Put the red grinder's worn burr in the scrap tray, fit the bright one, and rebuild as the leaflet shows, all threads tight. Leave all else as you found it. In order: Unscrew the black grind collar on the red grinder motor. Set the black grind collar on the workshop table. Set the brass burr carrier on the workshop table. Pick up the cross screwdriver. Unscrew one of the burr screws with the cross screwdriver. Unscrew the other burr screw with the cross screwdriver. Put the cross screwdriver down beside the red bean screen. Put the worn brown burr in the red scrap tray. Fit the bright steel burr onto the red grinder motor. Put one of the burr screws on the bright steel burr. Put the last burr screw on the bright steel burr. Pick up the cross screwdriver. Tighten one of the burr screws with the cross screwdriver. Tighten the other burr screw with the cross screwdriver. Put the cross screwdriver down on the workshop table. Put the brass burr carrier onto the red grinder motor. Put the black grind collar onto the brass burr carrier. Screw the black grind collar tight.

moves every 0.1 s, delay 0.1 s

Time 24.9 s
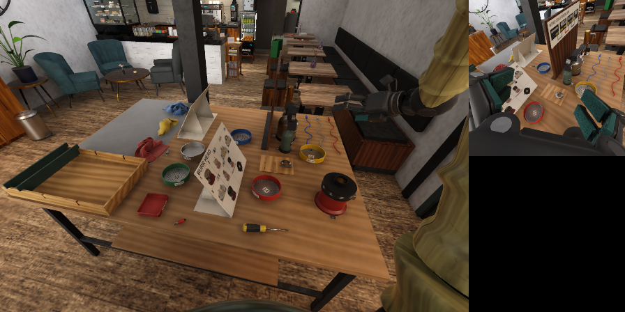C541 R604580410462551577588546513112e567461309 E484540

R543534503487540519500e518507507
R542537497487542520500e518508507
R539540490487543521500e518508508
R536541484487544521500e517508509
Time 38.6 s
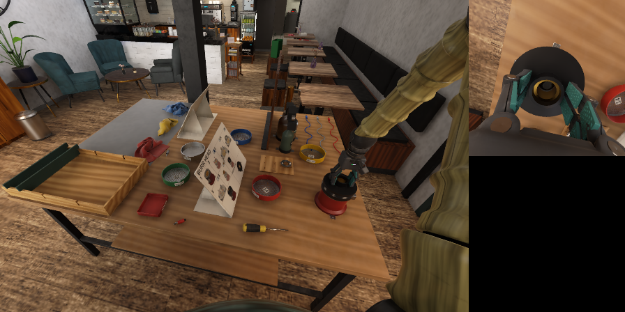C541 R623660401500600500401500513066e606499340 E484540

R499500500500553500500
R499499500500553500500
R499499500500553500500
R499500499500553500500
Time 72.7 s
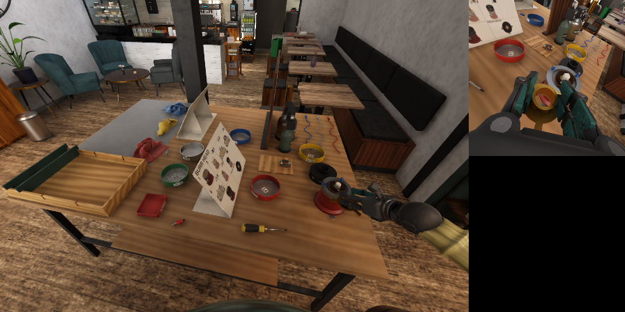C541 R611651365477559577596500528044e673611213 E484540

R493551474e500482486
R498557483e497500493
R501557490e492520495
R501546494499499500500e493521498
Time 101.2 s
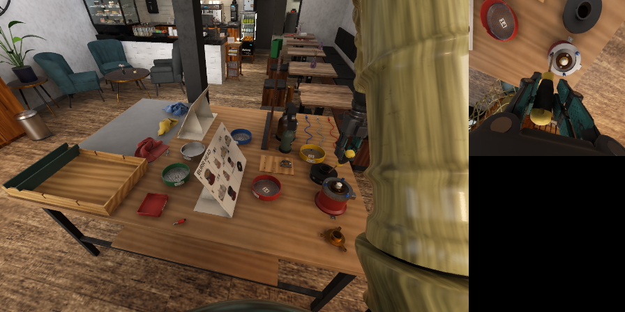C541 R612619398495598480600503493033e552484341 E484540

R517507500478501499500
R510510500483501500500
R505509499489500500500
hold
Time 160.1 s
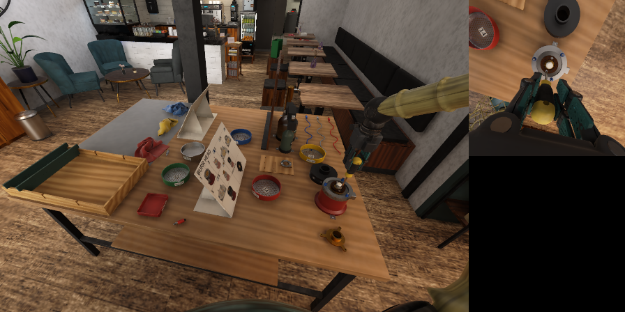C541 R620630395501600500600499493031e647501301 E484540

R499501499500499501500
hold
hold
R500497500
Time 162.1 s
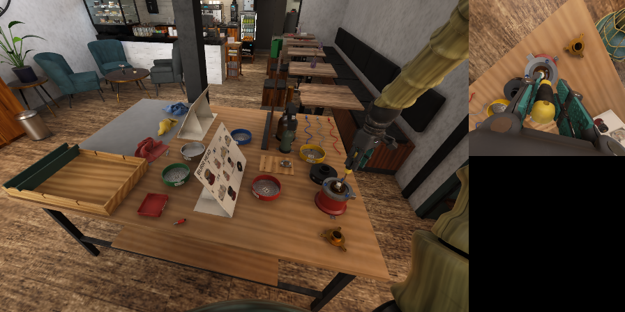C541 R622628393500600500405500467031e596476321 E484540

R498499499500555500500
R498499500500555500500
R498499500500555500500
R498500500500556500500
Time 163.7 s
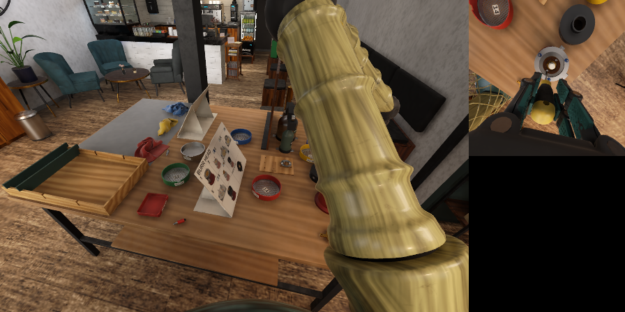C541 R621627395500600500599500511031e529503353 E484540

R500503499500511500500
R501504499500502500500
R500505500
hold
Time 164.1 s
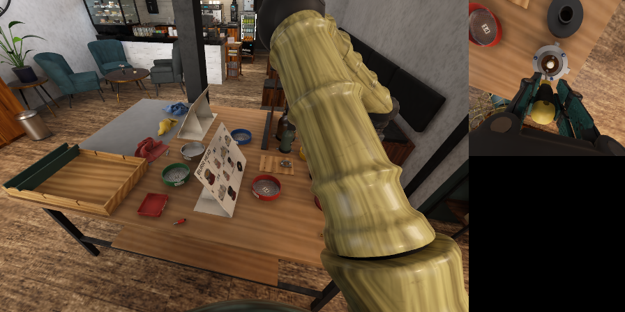C541 R622628395499600500600501491031e527508356 E484540

hold
R500506500
hold
R500505500
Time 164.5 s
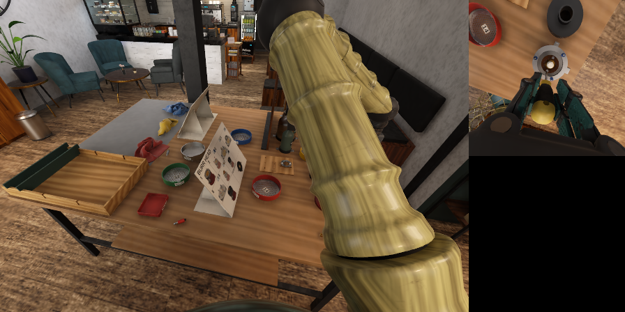C541 R622628395500600499600500491031e527508356 E484540

R500501501
R500497502
hold
R500498500e498501501
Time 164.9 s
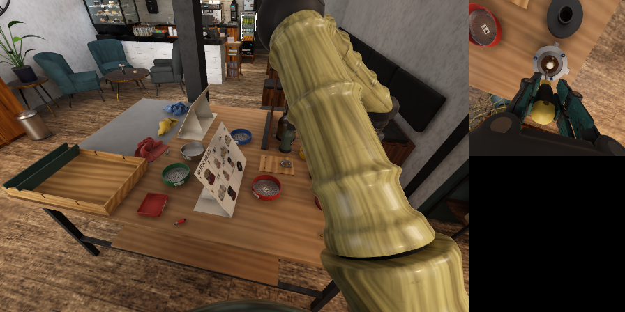C541 R621628396500600499600500491031e526508355 E484540

R499502499
R499506500
R500506500
hold
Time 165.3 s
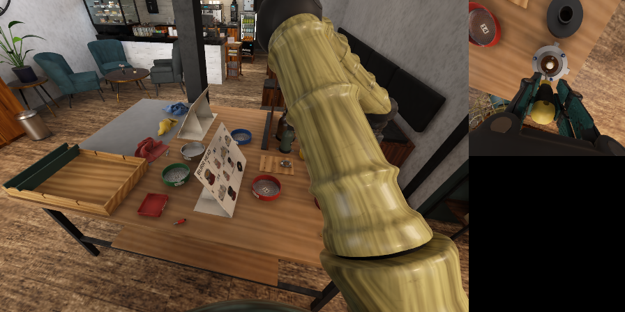C541 R622629396500600499600500491031e526509356 E484540

hold
hold
R499502499500477500500
R498502498501453500500e518478489
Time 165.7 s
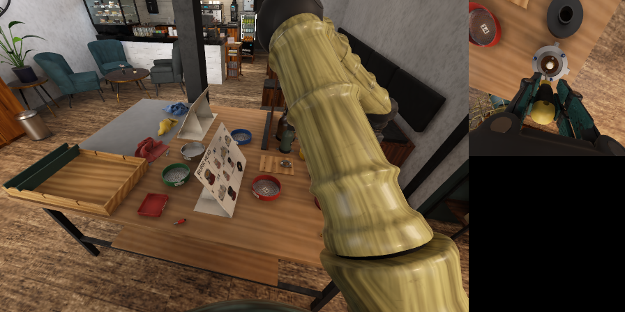C541 R622629396500600499600500495031e527509356 E484540

R498502497501444500500
R499502497500444501500
R499502498499444501500
R499502498499444502500
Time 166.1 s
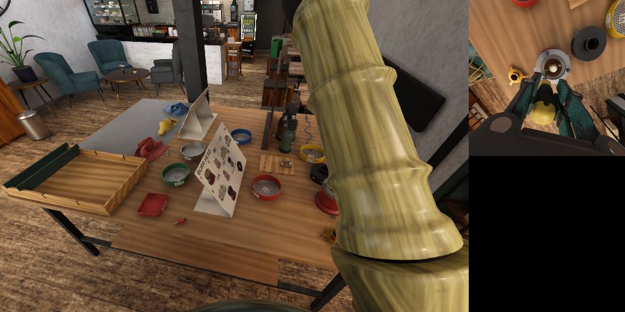C541 R621629395502600500578499563031e535498351 E484540

R499501498499444502500e539475483
R499501497499444502500
R499501497499444501500
R499501497499444501500
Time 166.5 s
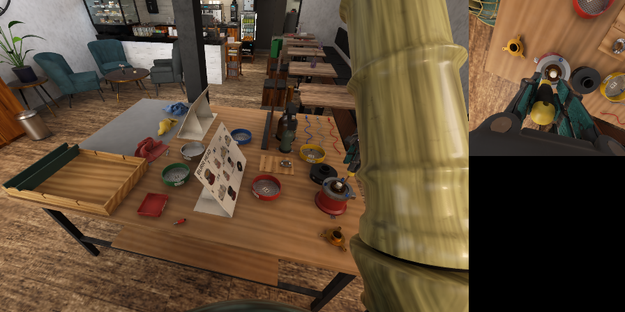C541 R621629394501600500505500600031e550487343 E484540

R500501498499444501500
R501501498499444502500e546487481
R502501498499444502500
R502501498500444501500
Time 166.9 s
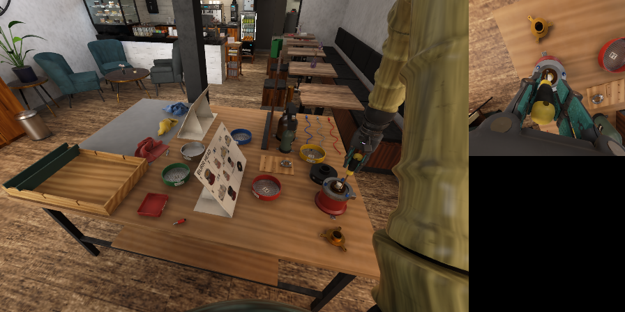C541 R621629393501600500422501562031e568480335 E484540

R502501499500444501500
R502501499499444501500
R502501500499444501500
R502501500499444501500
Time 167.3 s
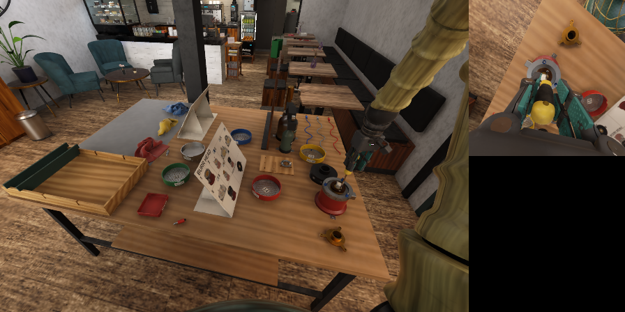C541 R622629393501600501402502482031e586477327 E484540

R501501500499445501500
R501501501499445501500
R500501501499444501500e547511481
R500501501499444501500
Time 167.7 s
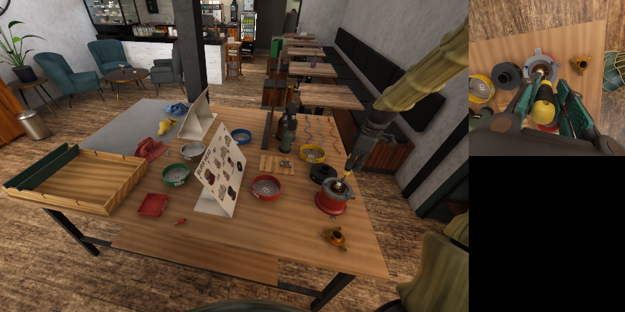C541 R622630394502600500448501415031e605479319 E484540

R500501501500444502500
R499501501500444501500
R499501500500445501500
R498501500500444501500
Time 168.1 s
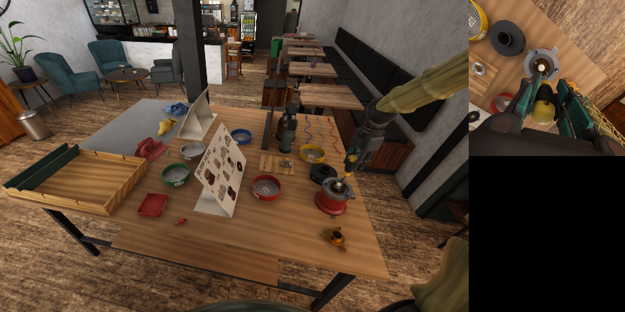C541 R622630395501600500519500402031e623485311 E484540

R498501500500444501500
R498501499500444500500
R498501499500445500500
R497501499500448501500
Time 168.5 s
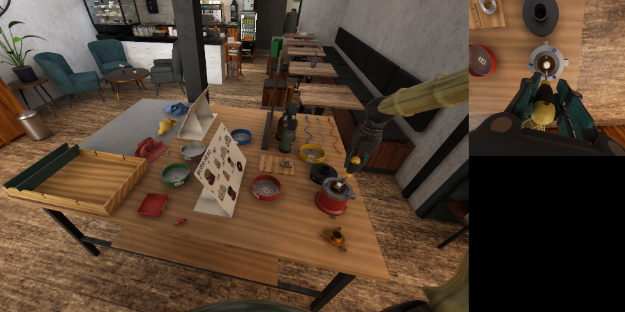C541 R621630395501600500586499449031e640495304 E484540

R499501499499468501500
R499501499500489501500
R499501499
hold
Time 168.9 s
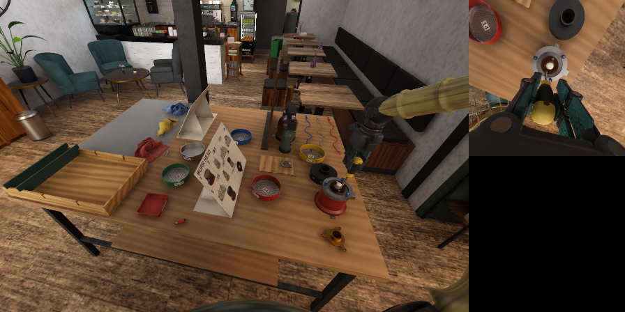C541 R621630395500600500600500497031e648502301 E484540

hold
R500498500
R501494500499505501500
R501492499500524501500
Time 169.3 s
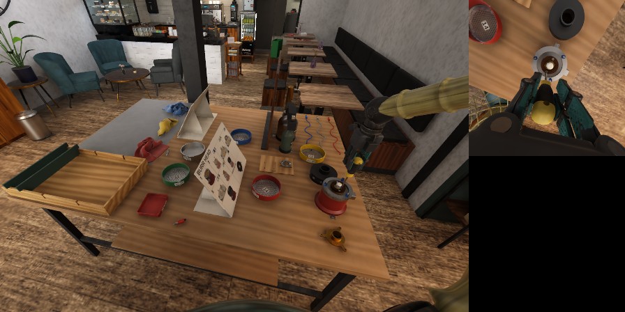C541 R621629395500600500600500496031e648502300 E484540

R500494499500544500500
R499496498500554500500e469474512
R499498498500556500500
R499498497500556500500
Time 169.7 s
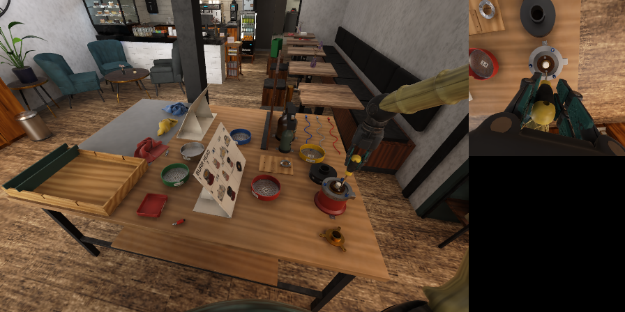C541 R621628395500600500577500436031e638493302 E484540

R500498497500556500500
R500499498500556500500
R501500498500555500500
R502501498500555501500
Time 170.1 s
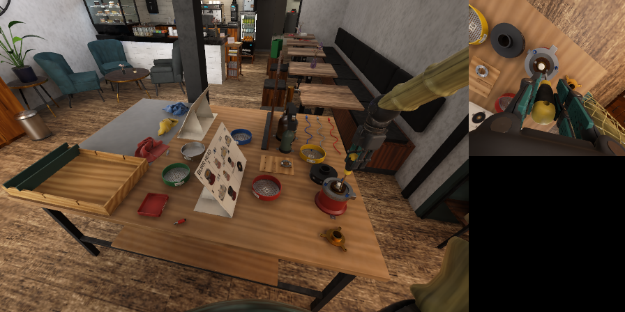C541 R622627394500600500503500400031e623483310 E484540

R501500498500556501500
R498498498499556500500
R496498498499555500500
R497499498500555500500
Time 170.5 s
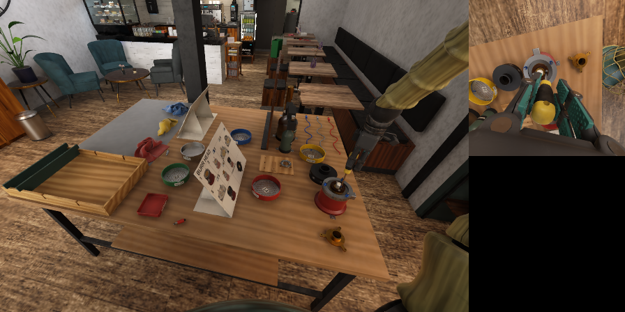C541 R622627393500600500427500431031e604477317 E484540

R498500498500555500500
R499500499500555500500
R498499500500556500500
R497499500500556500500
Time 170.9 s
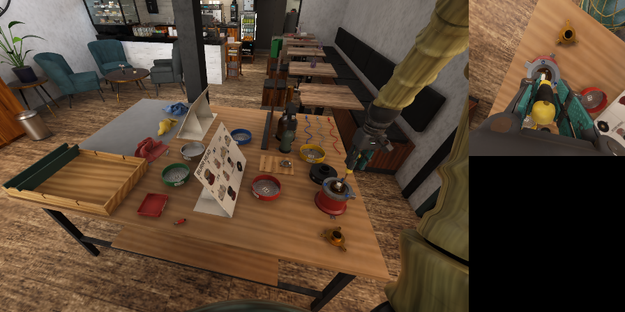C541 R621628393500600500400500509031e586476325 E484540

R497499500499555500500
R498500500499555500500
R498500501500555500500e454513522
R498500502500556500500
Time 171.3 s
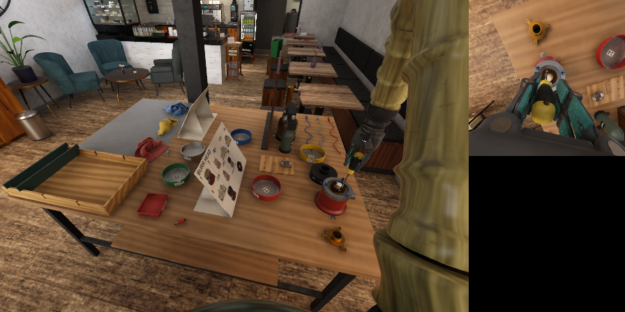C541 R621627393500600500440500580031e568479334 E484540

R498499502500556500500
R499499501500555499500
R501500501500555499500
R501500502500556500500
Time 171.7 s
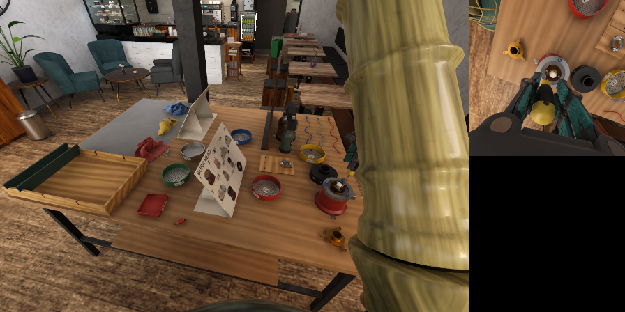C541 R620627394500600500520500598031e549487343 E484540

R501500502500556500500
R501500501500555500500e468529517
R501500500500555500500
R502499500500556500500
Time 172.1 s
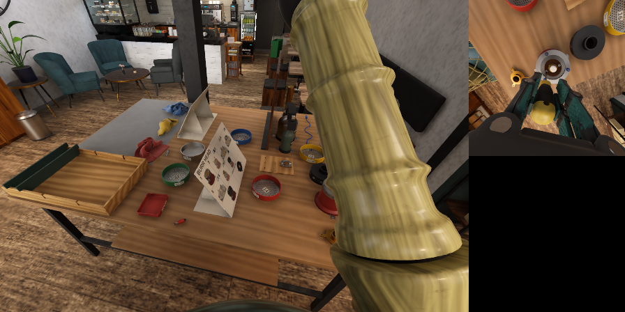C541 R621627395500600500587500550031e534498351 E484540

R502500500500552500500e478526513
R501502499500532500500
R500503500500511499500
R500504499
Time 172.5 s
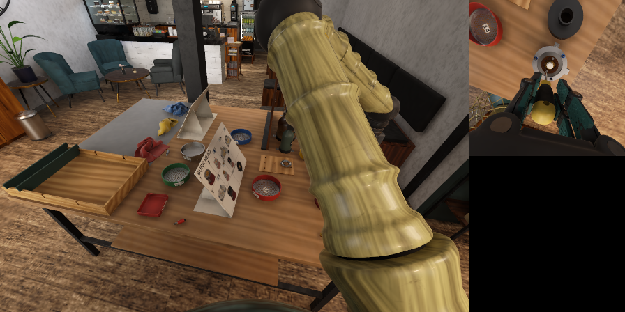C541 R622628395500600500600500492031e526508355 E484540

R500505499500500500500
R500504499
hold
hold
R498502500499477500500
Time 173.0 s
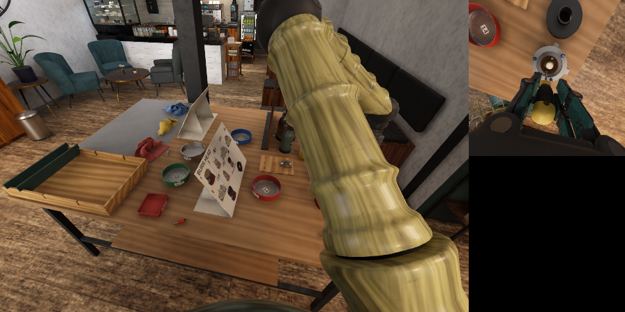C541 R622629396500600500600500491031e526509356 E484540

R497502500499453500500
R498502499500444500500e524475488
R499502498500443501500
R498502498500443502500
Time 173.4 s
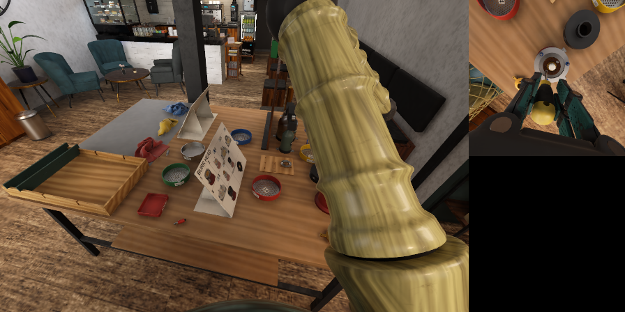C541 R621629396501600500590499545031e531502353 E484540

R498502498500444502500e536473484
R498502498500444502500
R498502498499443501500
R499502498499443501500
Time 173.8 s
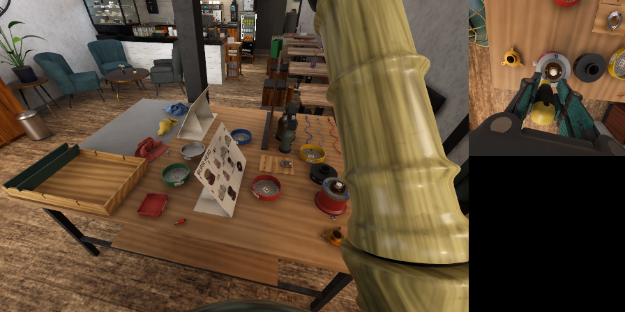C541 R621629395501600500526499596031e545490346 E484540

R500502497499443501500
R501502497499444502500
R501502497499444502500
R501502498500443501500
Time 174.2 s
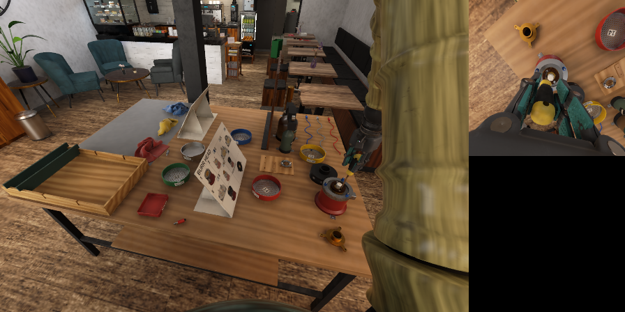C541 R621629394502600500445501584031e562481338 E484540

R501502498500443501500
R502502499499444502500e547495481
R502502499499444502500
R502502500499444501500
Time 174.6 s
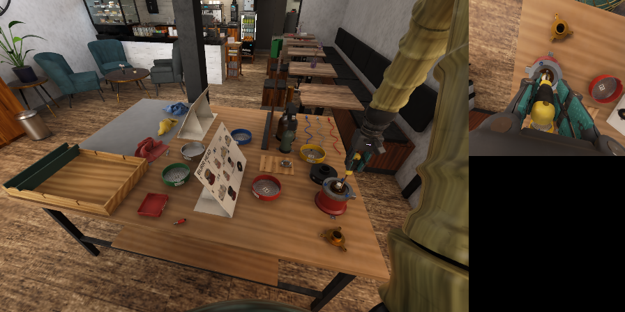C541 R621629393502600500403502524031e581477329 E484540

R502502500499443501500
R501502500499444501500
R501502501499444501500
R501502501499444501500
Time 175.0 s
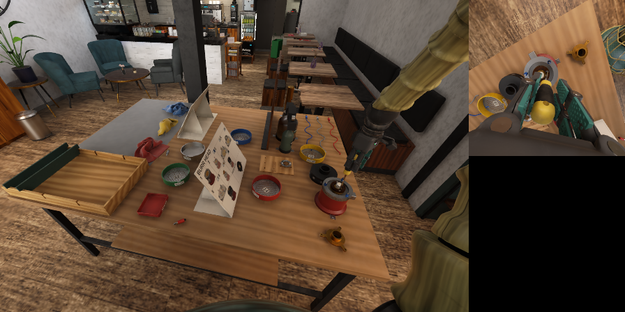C541 R622629394501600500424501435031e599478321 E484540

R501502501500443501500
R500501501500443501500
R500501501500444500500
R499501501499444500500
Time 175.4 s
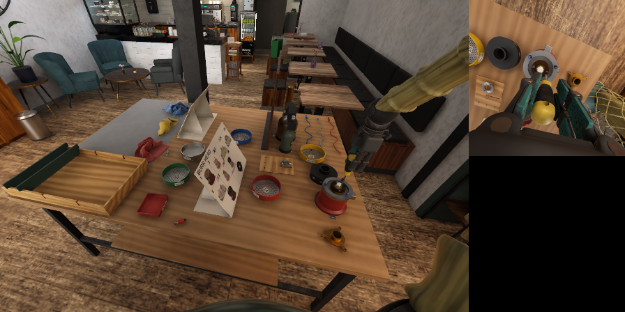C541 R622629394500600500498500400031e618482313 E484540

R498501501499444500500
R498501501500444500500
R499501500500444501500
R498501500500444501500
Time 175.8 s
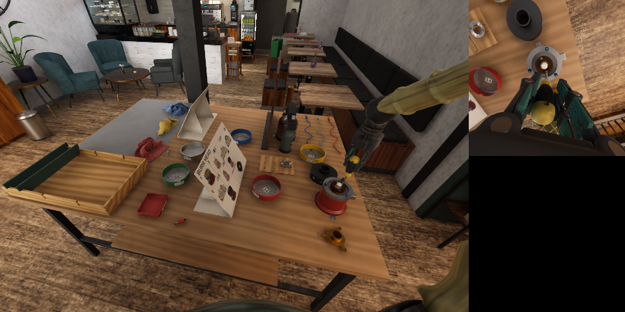C541 R622630395501600500573499432031e636492306 E484540

R498501500500448500500
R498501500500467500500
R499501500500488500500
hold
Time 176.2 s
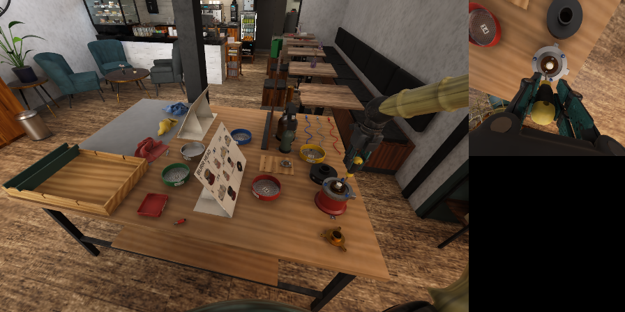C541 R621630395500600500600500495031e648502301 E484540

hold
R500492499
R499483500501500500500e495489493
R493477501506500500500e476468494
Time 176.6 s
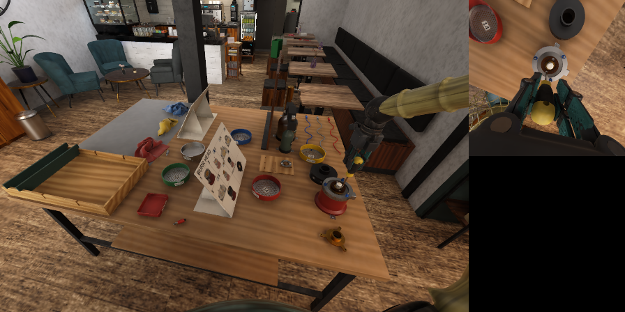C541 R621629395500600500600500497031e648502300 E484540

R486475502511500500500e457451495
R475479504516500499500e452451495
R463487506521500499500e454460498
R462494506520499499500e462472503
